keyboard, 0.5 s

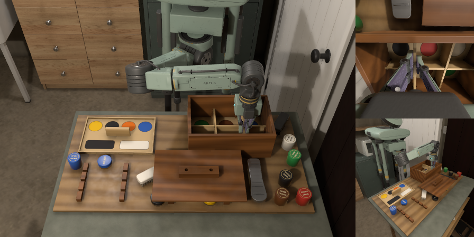R 224 997 900, 0 100 1, -100 0 0, 5. Base. Camera 1097, -1 72 69, 100 1 0

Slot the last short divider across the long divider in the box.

> a1 f12 x5
